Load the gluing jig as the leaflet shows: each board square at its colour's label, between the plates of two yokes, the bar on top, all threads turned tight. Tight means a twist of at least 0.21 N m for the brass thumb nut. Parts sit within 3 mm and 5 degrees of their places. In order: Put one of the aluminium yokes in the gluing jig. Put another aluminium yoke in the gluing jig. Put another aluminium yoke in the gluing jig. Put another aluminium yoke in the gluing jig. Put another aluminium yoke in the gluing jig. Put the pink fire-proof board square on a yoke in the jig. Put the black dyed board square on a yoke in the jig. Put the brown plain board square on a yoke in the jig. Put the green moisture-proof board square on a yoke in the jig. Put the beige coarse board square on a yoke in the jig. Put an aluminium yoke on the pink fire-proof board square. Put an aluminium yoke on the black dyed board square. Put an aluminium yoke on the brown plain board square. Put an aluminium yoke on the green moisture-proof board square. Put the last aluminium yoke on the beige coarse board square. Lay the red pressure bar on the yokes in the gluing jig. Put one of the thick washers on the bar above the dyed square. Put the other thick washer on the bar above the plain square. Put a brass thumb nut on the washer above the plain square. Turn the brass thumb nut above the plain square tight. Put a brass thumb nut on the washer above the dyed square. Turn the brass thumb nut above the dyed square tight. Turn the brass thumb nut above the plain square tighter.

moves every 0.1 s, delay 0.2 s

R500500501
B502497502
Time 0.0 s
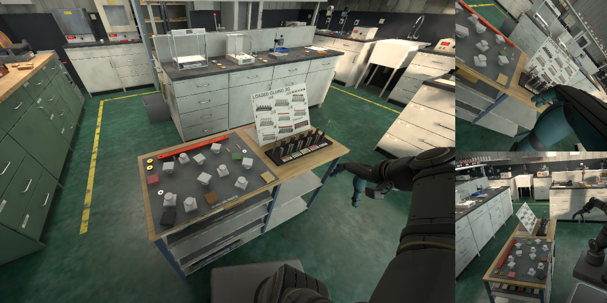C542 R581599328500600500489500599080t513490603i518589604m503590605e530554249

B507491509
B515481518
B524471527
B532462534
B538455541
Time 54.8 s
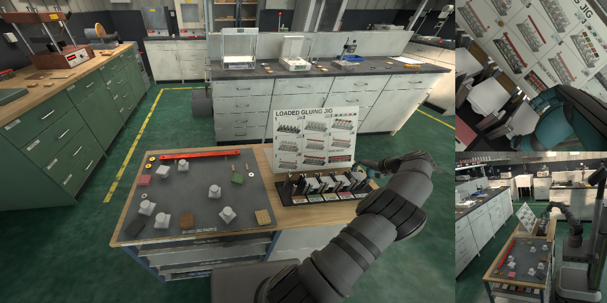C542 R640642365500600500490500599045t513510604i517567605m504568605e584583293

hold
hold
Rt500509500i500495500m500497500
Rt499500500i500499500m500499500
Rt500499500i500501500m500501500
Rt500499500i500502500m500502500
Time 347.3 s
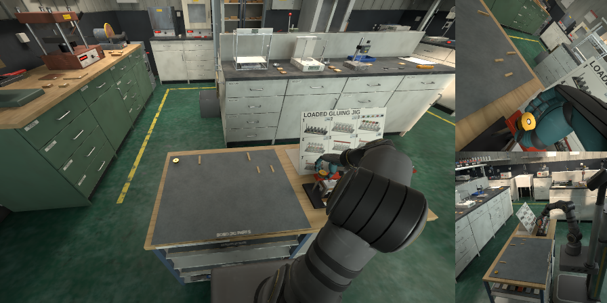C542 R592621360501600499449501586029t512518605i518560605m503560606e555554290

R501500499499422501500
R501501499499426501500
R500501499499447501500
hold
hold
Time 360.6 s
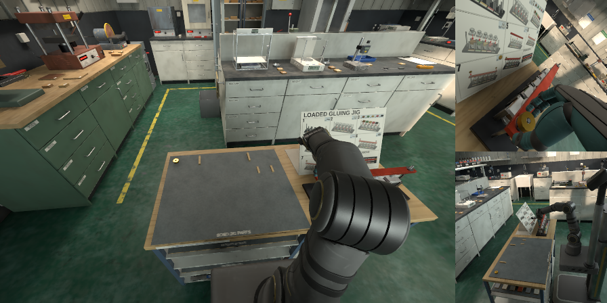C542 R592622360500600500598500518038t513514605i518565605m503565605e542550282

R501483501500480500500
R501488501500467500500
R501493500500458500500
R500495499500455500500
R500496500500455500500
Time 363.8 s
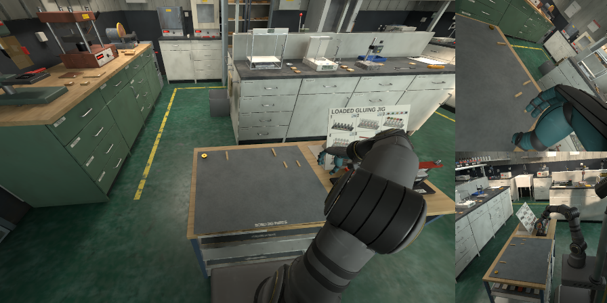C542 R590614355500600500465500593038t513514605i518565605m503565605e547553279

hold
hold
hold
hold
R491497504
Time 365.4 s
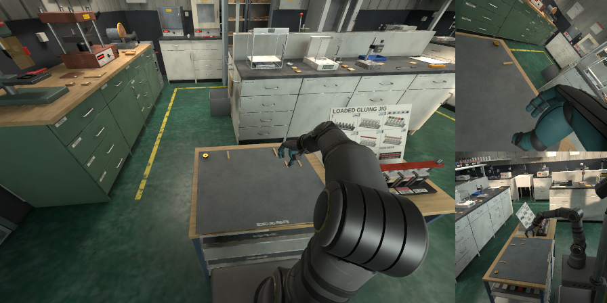C542 R549618369500600499465501594038t513514605i518565605m503565605e540550274

R435513527
R436513529
R437513532
R438514533
R439515535
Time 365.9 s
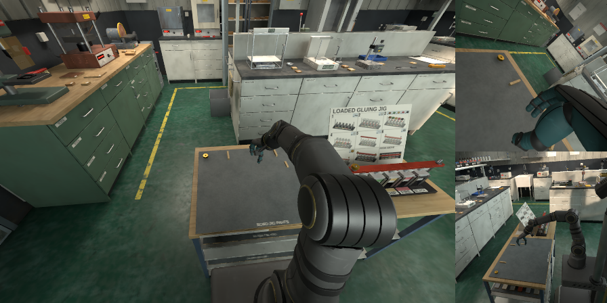C542 R525623379500600499465501594038t513514605i518565605m503565605e536553283

R441515537
R441515538
R443516539
R443517539
R444518539
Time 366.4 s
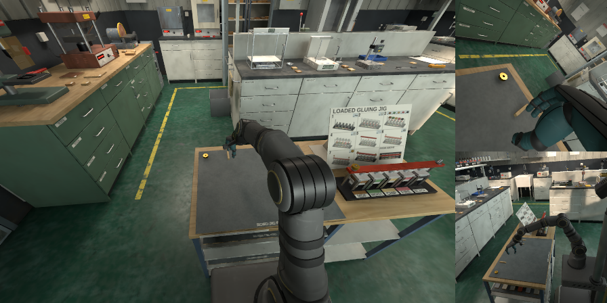C542 R500629394500600499465501593038t513514605i518565605m503565605e527561299

R445519538
R448520535
R457520527
R469518519
R483513511
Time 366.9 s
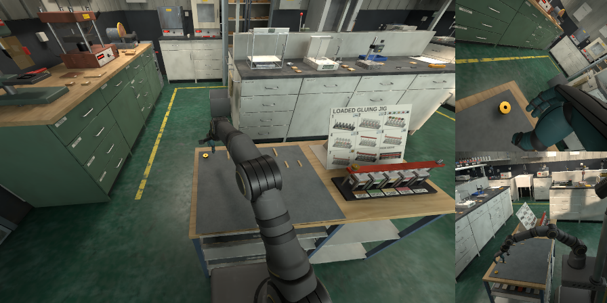C542 R477636409500600499465501594038t513514605i518565605m503565605e515581314

hold
hold
hold
hold
hold
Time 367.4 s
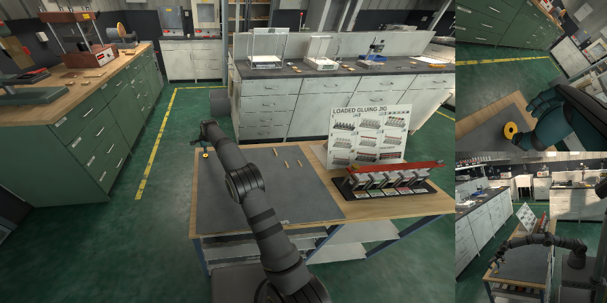C542 R471641412500600500465500593038t513514605i518565605m503565605e512587316

hold
R502498501
hold
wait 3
R501509499
R501519499
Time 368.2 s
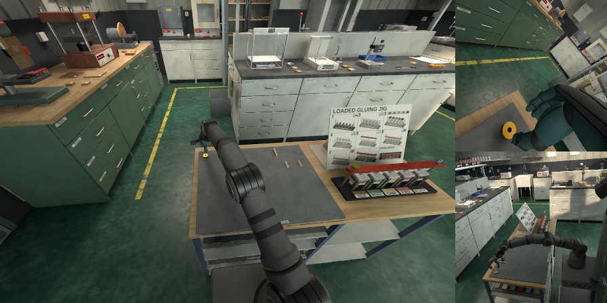C542 R471640413500600500465500593038t513514605i518565605m503565605e512588317

R500527499
R500528499
R500525499
R501520500
R501513500
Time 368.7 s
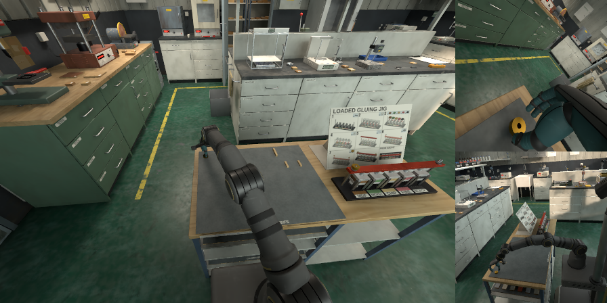C542 R471650412500600500464500593038t513514605i518565605m503565605e512589317

hold
hold
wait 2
Rt500506500i500495500m500495500
hold
Rt500506500i500495500m500495500
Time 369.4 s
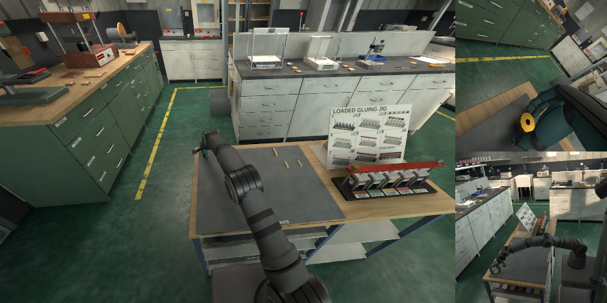C542 R471653412500600500464500593038t513514605i518564605m503565605e512590318

Rt500505500i500495500m500495500
Rt500505500i500495500m500495500
Rt500505500i500495500m500495500
Rt499500500i500499500m500495500
Rt500506498i500496499m500498499
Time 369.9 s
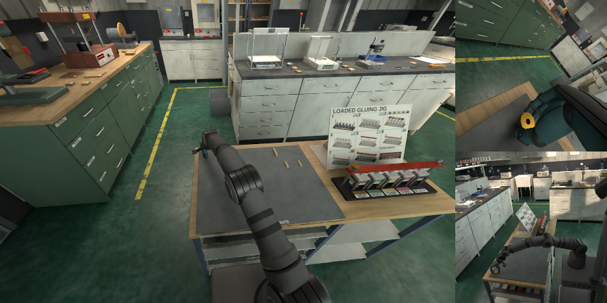C542 R471653412500600500465500593023t513521605i518557606m503556606e512590318

Rt501513496i500492497m501497498
Rt501517495i500491497m501497498
R503494499t501512497i500493498
R507485496
R518476491500501500500t501512497
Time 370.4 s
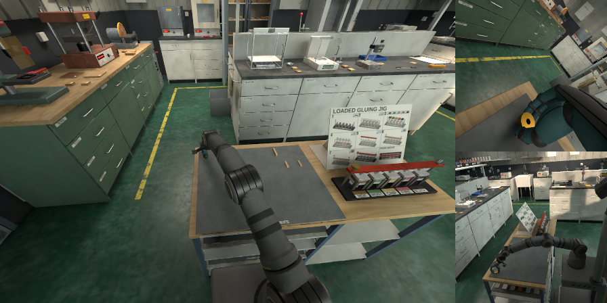C542 R471652412500600500464500593021t513523604i518556605m504556605e512590317

R532470482500502500500
R545468475500503500500
R554468470500504500500t501514496i499491497m500495498
R558469468500505500500t502516495i499490497
R560471467499505500500
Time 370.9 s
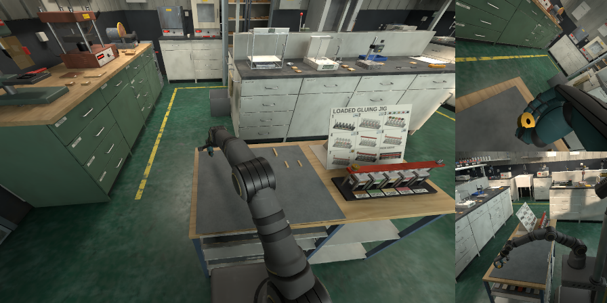C542 R484642405500600500467499594021t513523604i518556605m504556605e519573310

R560472467499505500500m500495498
R560473466499506500500
R561474467499506499500
R561474466499506499500
R561475467499506500500
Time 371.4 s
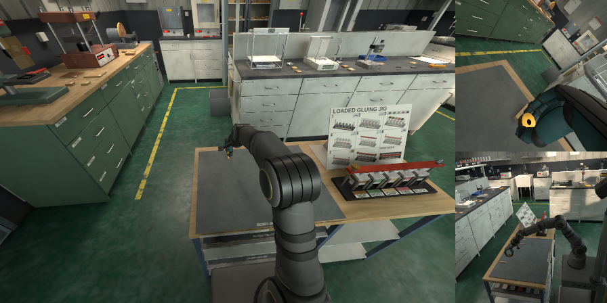C542 R508631392499600501475499597019t513524604i518555605m503556605e530558294

R561476467499506500500
R562477467499507500500
R562478466499506500500
R562478466499506500500
R562479466499505500500
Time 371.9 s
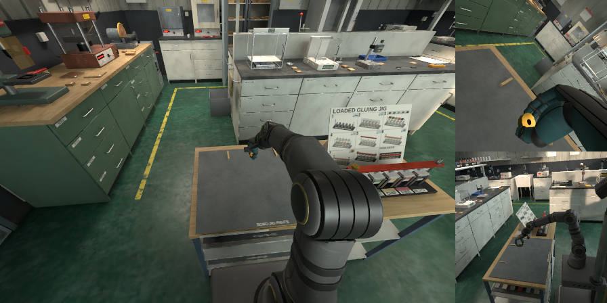C542 R533621378500600500483500599019t513524604i518555605m503556605e537551278

R561481467499505500500
R561483467499504500500
R555488471499504500500
R544494476
R529499484
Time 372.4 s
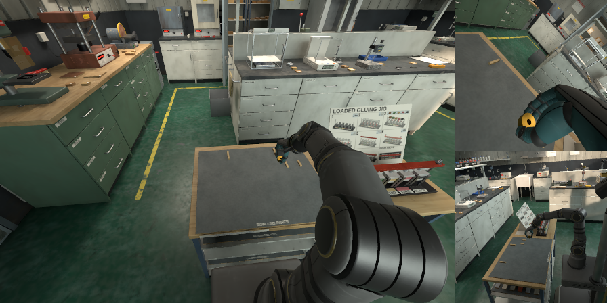C542 R557614364499600500490500599019t513524604i518555605m503556605e540550266

R516502492t501510498i499494499m500495499
hold
hold
hold
hold
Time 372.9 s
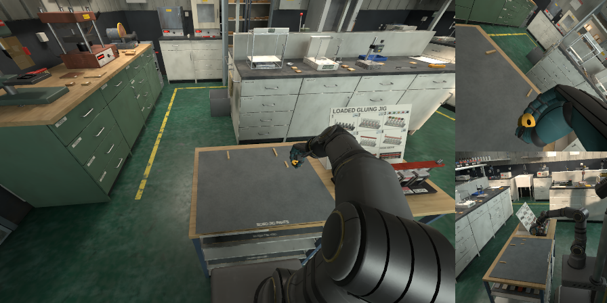C542 R565614360499600500491500600020t514523605i517555605m503556605e540550265

hold
hold
R499500501
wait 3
R500500500
hold
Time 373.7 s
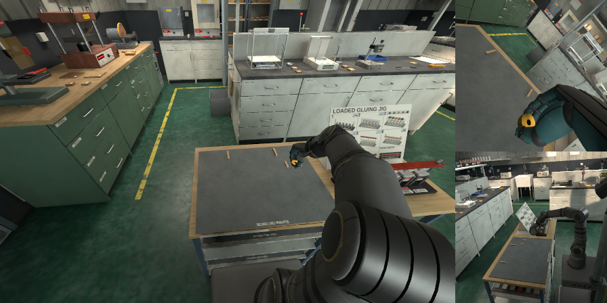C542 R564614360500600499491501600020t514523605i517555605m503556605e540550265

hold
B500498500
B500494500
Rt500510497m501496498 B500486500
B500477500
B500469500
B500462500
B500455499
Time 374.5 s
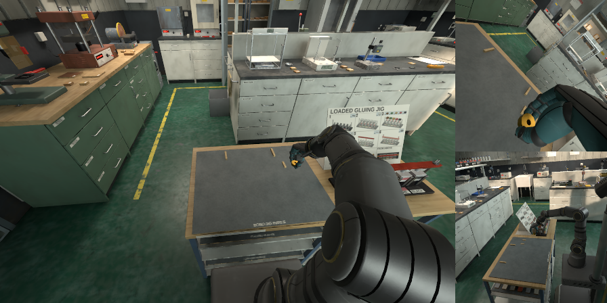C542 R568608362500600499491501600020t513523604i517555605m503556605e546544266

B500448499
B500441500
B500436500
B500432500
B500428499
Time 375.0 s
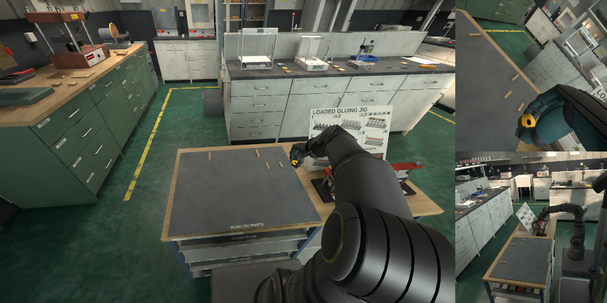C541 R569612361500600499491501600020t513523604i517555605m504556605e548548266

B500425499
B500422499
B500421500
B500421500
B500421500
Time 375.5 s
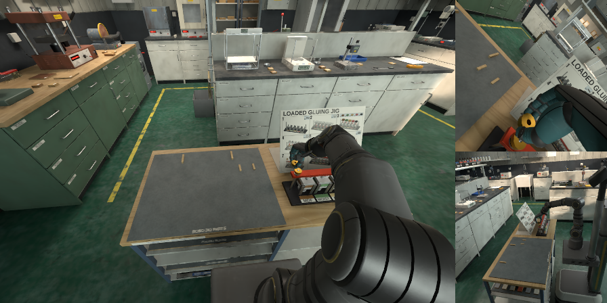C542 R573615362500600499491501600020t513523604i517555605m504556605e553551266

B500422499
B500424499
B500428500
B500431500
B500436500
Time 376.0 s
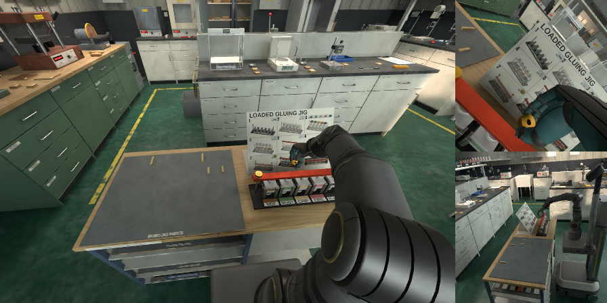C542 R571613361499600499490501600020t513523604i517555605m504556605e551548266

B500441499
B500447500
B500453500
B500460500
B500468499
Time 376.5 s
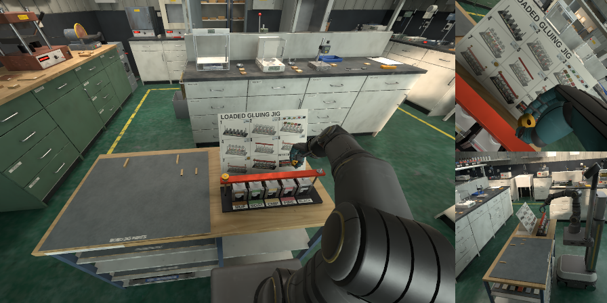C541 R566609365499600499489501599020t513523604i517555605m504556605e545545269

B500476500
B500484500
hold
hold
hold
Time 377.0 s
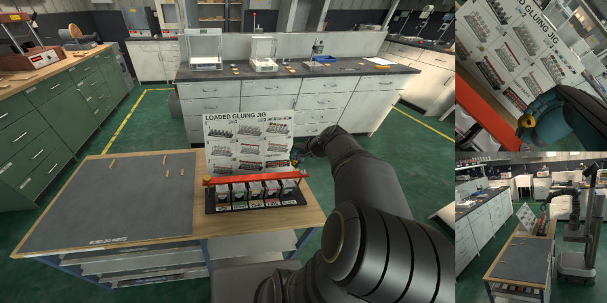C542 R564615361499600499491501600020t513523604i517555605m504556605e539551265

hold
hold
R507499500
R514499499
R525502499
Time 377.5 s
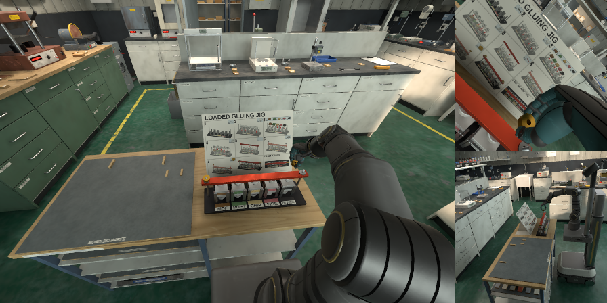C542 R563615361500600499491501600020t513523604i517555605m504556605e538550265

R530506499500499500500
R527510499
R519512499
R510509499t500512497i500492498m500495498
Rt500510497i500493498
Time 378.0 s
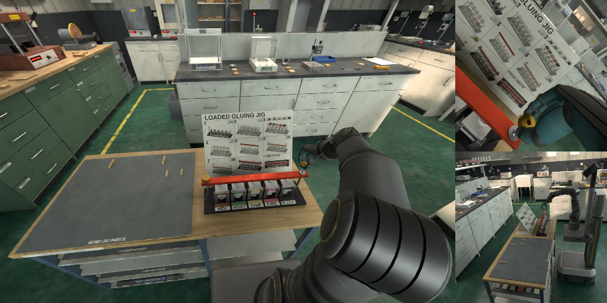C542 R573617360499600499490500599020t513523604i517555605m504556605e540551270

hold
Ri500494498
hold
R500500501
R499501501
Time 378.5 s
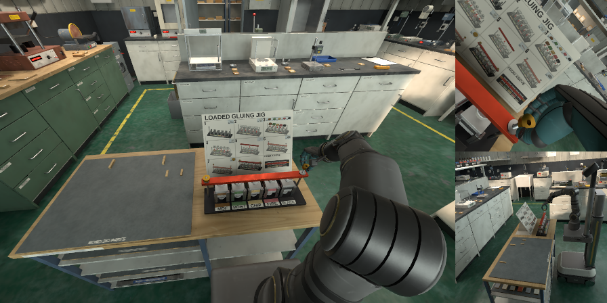C542 R574619360500600499490500599020t513523604i518555605m503556605e540551270

R498503501501500501500
R497505500
R498505500
R499505500
R500504501
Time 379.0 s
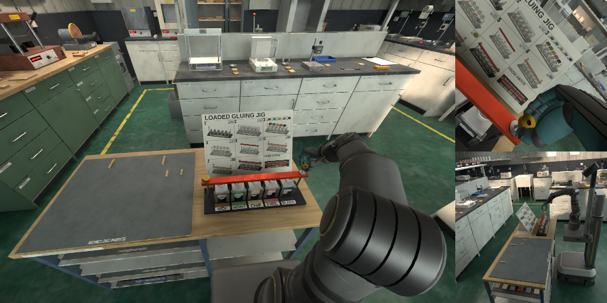C542 R573620360499600500490500599020t513523604i518555605m503556605e540551270

R500504501
Rt502511498m500496499
hold
hold
hold
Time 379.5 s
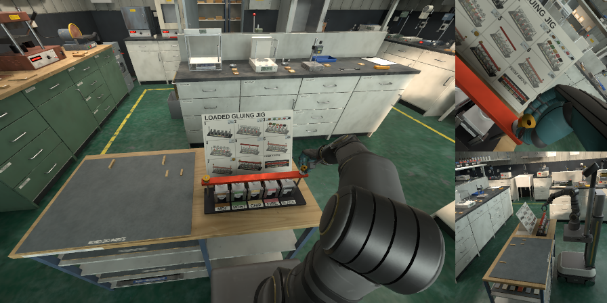C542 R573621360499600500490499599020t513522605i518554605m503556605e540551271

R500500500500490500500
R500501500500478500500
R501501500500460500500
R501502500500445500500
R502502500500435500500t501512497
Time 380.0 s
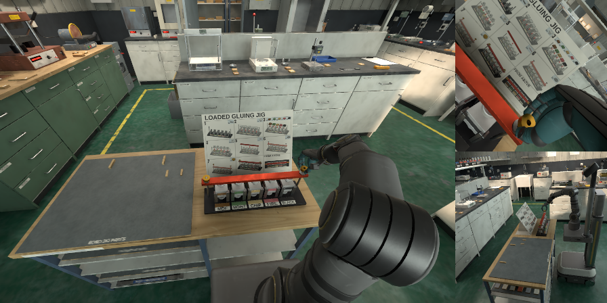C542 R573621360499600500471500596020t513523605i518554605m503556605e542552275

R502502500500431501500t501513496i500493498
R502502500500430501500t501515495i500492497m500495498
R502502500500429501500t501516495
R502503500500429501500
R502503500500433501500i499492498
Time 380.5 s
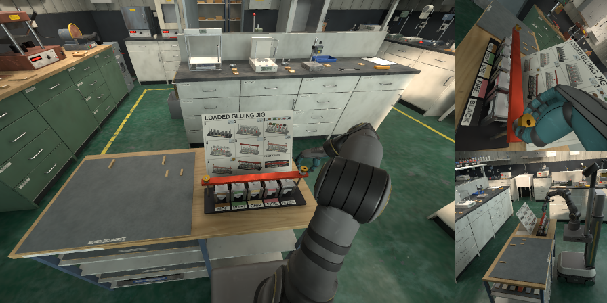C542 R574622359500600499402500522019t514523604i519554605m503555605e551561295

R501503500499452501500
R500502501499475500500
R499501501499502500500
R499501500500523499500
R498501500500545500500
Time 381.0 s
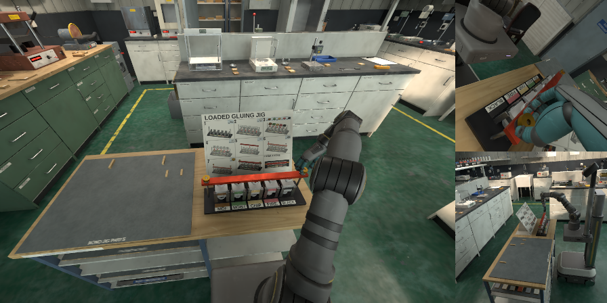C542 R577621364499600498404499472019t515523604i518555605m503555605e559569310

R498500500500561499500
R498500501500572500500t500510498i499494499m501497499
R498500502500576500500t500512497i499494498m501496499
R498500502500578500500t500514496i499493498
R498501502500577500500t500516495i499492497m500495498
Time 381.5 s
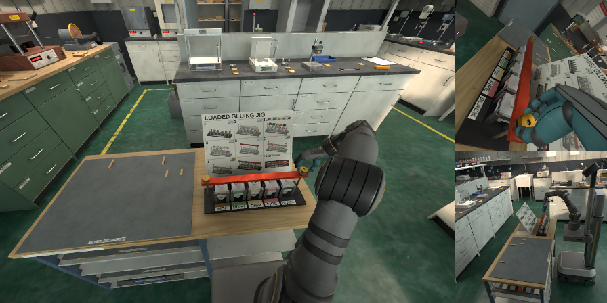C542 R573623360499600499413500550019t514522605i518554605m503555605e549558291

R499501502501573500500
R499501502501568500500t501516495
R500501502501561500500i500493498
R500500502500554500500
R501500502500549499500
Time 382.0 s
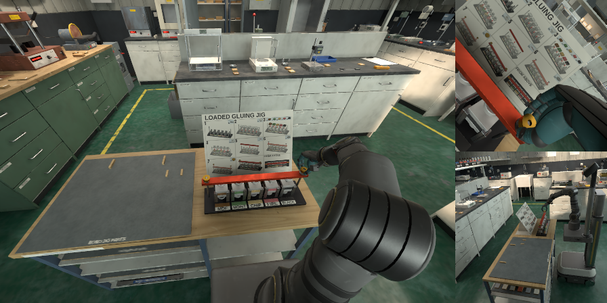C542 R573623360498600500498500600019t512524604i518554605m503556605e540551270

R500500502500546499500t504514496i499492498
R501501502500546499500
R501500503500548499500
R502500502500551499500
R502500502500559499500
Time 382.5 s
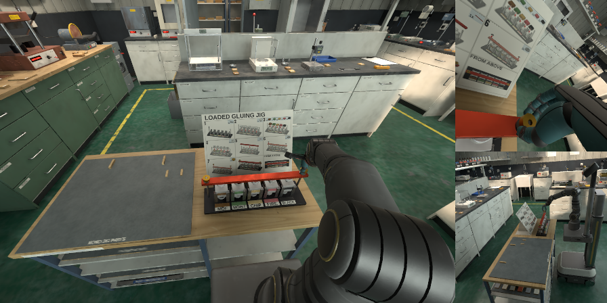C542 R573623360498600501561500579018t513525604i518555605m503557605e537551267

R503500502500568498500
R503500502499575498500
R503500501499578498500
R503500500499578499500
R503500500499578499500
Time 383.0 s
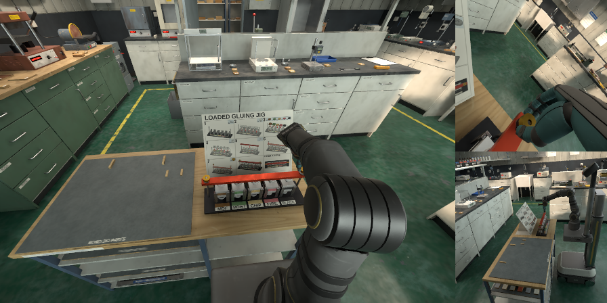C542 R574623361500600502599500487018t514525604i518555605m503557605e539554283

R502501499498578500500
R501501499498574500500
R501500499498553500500t500513496i500491497m501493498
R500500500499529500500
hold
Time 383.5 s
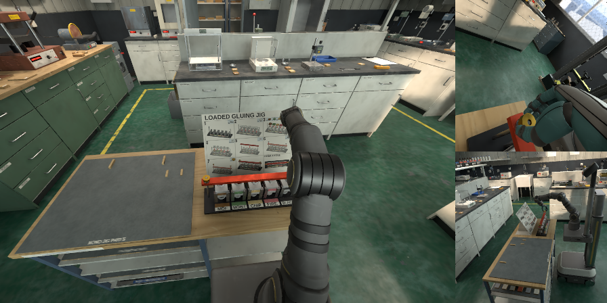C542 R578622365502600500548499412018t514525604i518555605m503556605e545565310

hold
hold
R499501499500499501500t500510497i499493498m500495498
R498502499500497502500t500503499i500498499m500498499
R498502499500495502500t500499500i500501500m500501500
R498501499500491502500t500499500i500502500m500502500
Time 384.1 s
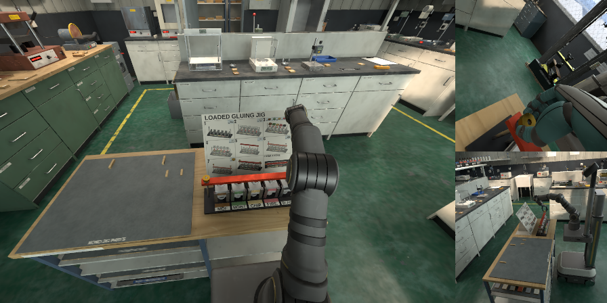C542 R577622365502600500540499409019t514524604i519554605m503556605e546567312

R499501500500482501500t499499500i500502500m500502500
R499500500500471500500t499498500i500502500m500503500
R500500500500454500500m500501500
R500499500500440500500
R500499500500429500500
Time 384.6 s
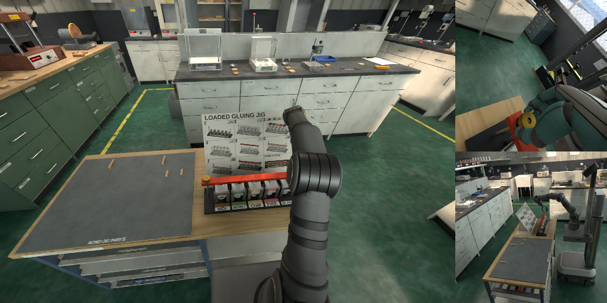C542 R577622365500600500565500424025t514521604i519558605m503560605e544562307

R500499500500425499500
R499499500500424499500t499499500i499501500
R499499500500425499500t499498500m500501500
R500499500500429500500
R500499500500433500500
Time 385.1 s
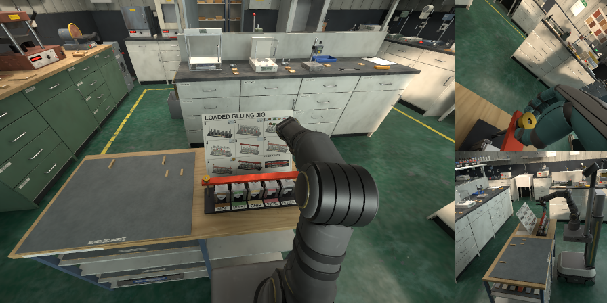C542 R577622365500600500600500507026t514520604i519559605m503559605e541551284

R500499500501439501500
R501499500501445500500
R502499500501451500500
R502499500501453500500
R502499501501453500500
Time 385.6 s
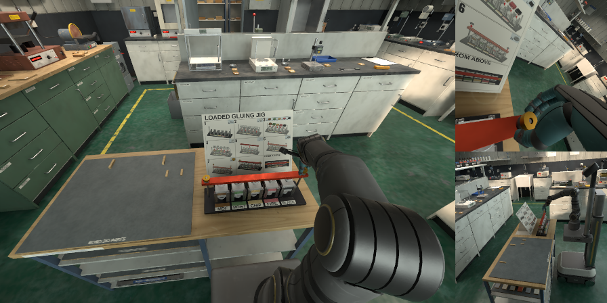C542 R573624360500600499556501583028t513519604i518560605m503560605e538551267

R502499501501452500500
R501499502501449500500
R501499502501441501500
R500499502501432501500
R500499501501426501500
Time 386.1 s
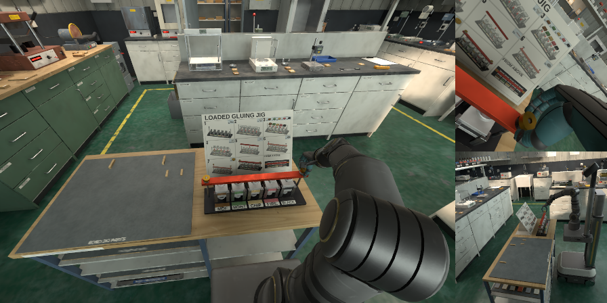C542 R574624360501600499484501599028t513519604i518560605m503560605e541551273

R500499501501424501500
R501500500500423501500
R501501500499423501500
R501501499499423500500
R500501499499429500500
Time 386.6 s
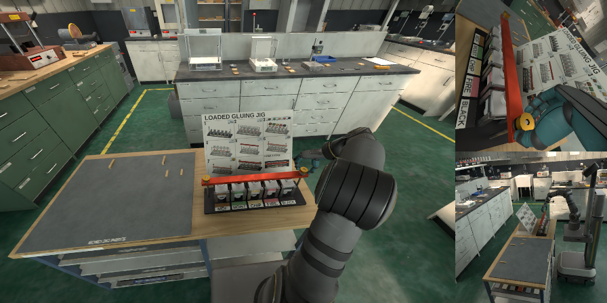C542 R574624360501600501410500544029t513518604i518560605m503560605e551561295

R501501499499450500500
hold
R501500500
hold
hold
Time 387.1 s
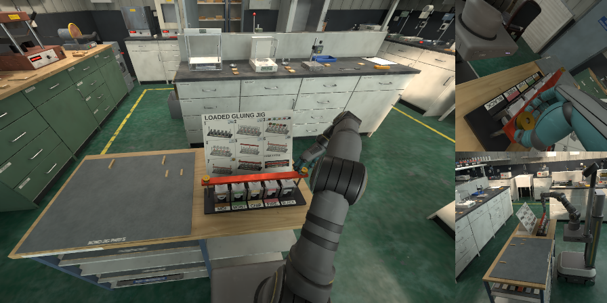C542 R577622364500600500405500470029t513518604i518560605m503560605e559569310

hold
Rt500505500i500496500m500496500
R500499499500502500500
R500499499500504500500i500496500
R500499499500508500500t500499500i500501500m500496500
R500499500500517500500m500496501
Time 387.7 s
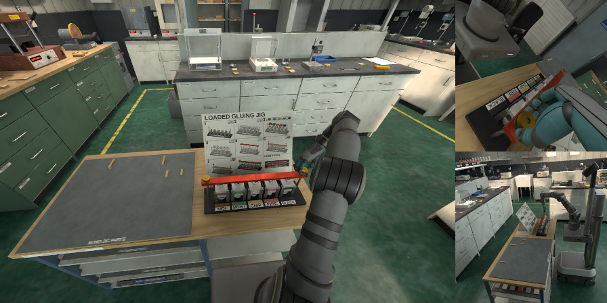C542 R577622364500600500404500471023t513521605i518557605m503557605e558568310

R500499500500528500500
R500500500500546500500t500506499i500496499m500500499
R501500500500561500500t501511498i499493499m500499499
R500499500500571500500t501512497i499492498m500499498
R500499500501575500500t502512498m500497499
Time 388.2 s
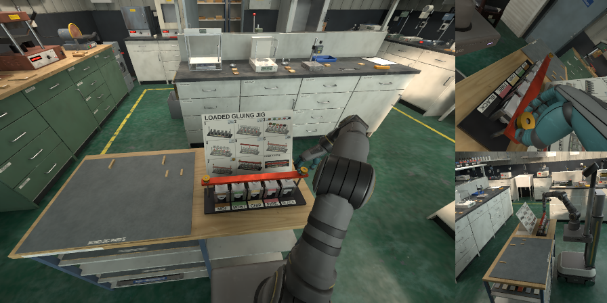C542 R577622364501600500401501516021t512522604i518556605m503555605e556562302

R499499500501576500500t503512497i500492498
R499499500501576500500t503514496i500491498m500496499
R500499500501571500500t503515496
R500500500500565500500
R500500500500559500500i499490497
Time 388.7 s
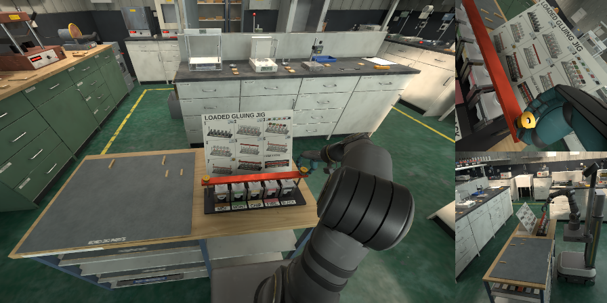C542 R574624360500600499466501594019t511523604i518556605m503554605e542552277

R499500501501553500500
R499499501501549499500
R499499502501547499500
R499500502500548499500
R500499502500551499500
